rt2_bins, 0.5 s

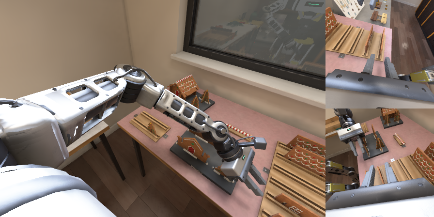R 426 -296 184, 28 77 -57, 94 -34 0, 28. L 380 -132 122, -14 -82 -56, -99 17 0, 29. Base. Camera 112 43 565, 63 38 -68, 51 -86 0

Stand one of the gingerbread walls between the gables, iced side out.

0 128 128 128 128 128 128 190 117 95 97 130 128 128 189 128 128 128
